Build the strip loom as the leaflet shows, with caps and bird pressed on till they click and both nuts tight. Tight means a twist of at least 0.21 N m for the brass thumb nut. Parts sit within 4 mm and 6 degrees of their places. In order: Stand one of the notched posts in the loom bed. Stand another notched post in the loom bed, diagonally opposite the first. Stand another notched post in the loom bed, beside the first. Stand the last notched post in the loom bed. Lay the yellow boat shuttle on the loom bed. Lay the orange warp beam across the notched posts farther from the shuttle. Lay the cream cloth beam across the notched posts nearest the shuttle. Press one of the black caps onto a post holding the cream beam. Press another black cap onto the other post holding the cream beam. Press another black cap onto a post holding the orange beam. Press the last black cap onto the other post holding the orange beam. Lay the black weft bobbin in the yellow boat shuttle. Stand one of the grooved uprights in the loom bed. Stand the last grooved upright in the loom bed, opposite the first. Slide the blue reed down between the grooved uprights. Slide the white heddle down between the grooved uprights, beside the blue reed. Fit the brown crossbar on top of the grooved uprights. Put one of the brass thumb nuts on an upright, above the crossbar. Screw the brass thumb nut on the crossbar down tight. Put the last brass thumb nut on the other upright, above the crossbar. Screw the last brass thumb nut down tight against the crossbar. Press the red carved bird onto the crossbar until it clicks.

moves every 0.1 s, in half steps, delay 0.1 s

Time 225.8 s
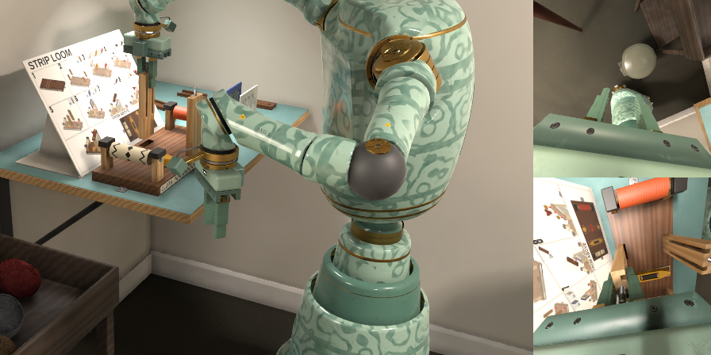C524 R432641704500600501593500464017e489563743 L486657548499600501459499591043e548606510

R503506494
R501508499
R501508499
R501508499
R501508499
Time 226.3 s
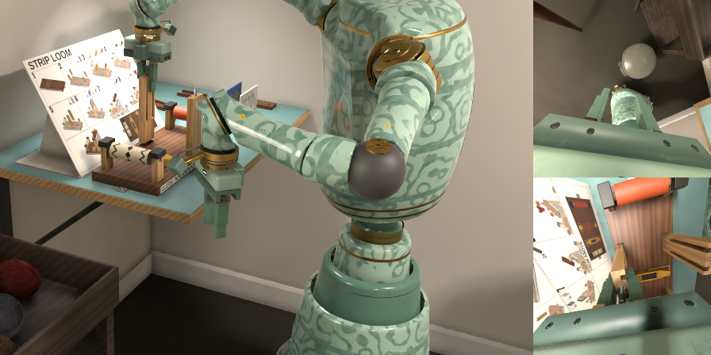C524 R432643703500600499593500464017e488564743 L486657548499600501459499591043e548606510

R501508501
R501508501
R501510501
R500510500
R500510500e499512504
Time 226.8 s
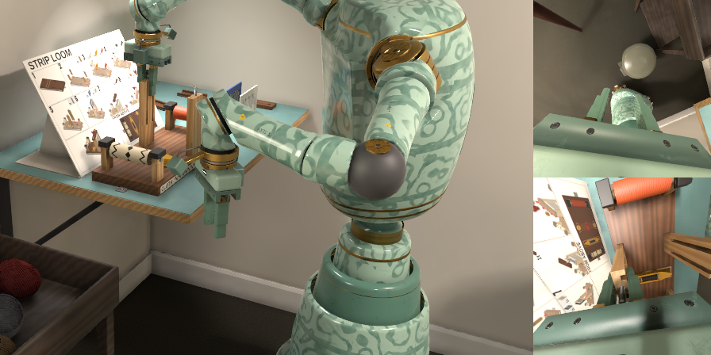C524 R432646703500600499593500464017e488565743 L486657548499600501459499591043e548606510

R500508500
R501508501
R500510500
R501510499
R501508499
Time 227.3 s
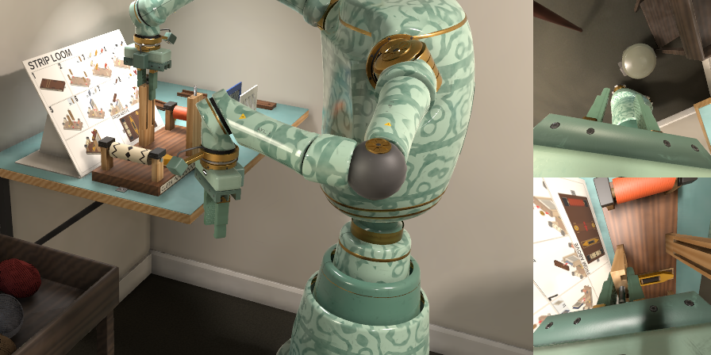C524 R432649703500600499593500464017e487568743 L486657548499600501459499591043e548606510

hold
hold
R501500501
hold
R500500500500500500512
hold
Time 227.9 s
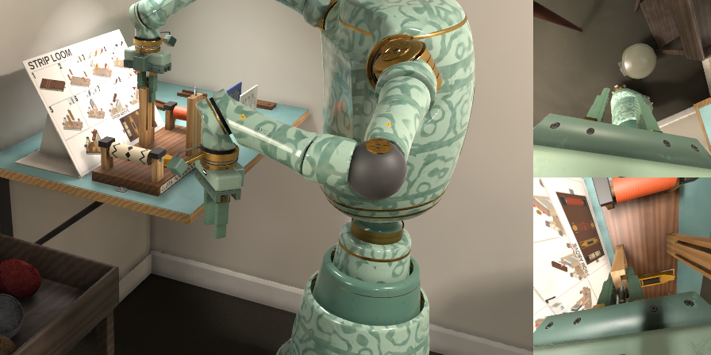C524 R432650703500600499593500464017e487568743 L486657548499600501459499591043e548606510

hold
hold
hold
hold
hold
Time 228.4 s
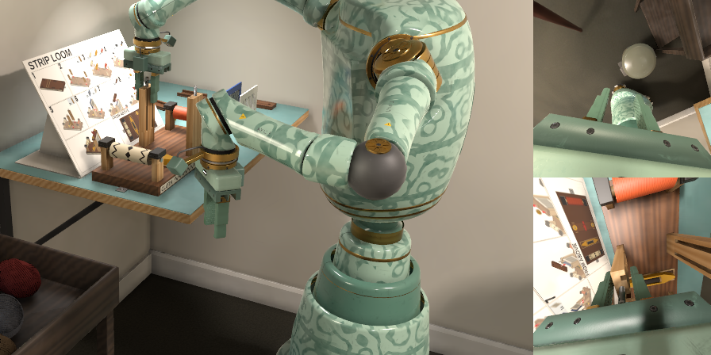C524 R432650703500600500593500464029e487568743 L486657548499600501459499591043e548606510

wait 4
R501468501
R501434501
R501406501500502500500
R506400506500508500500
R516424518500526500500
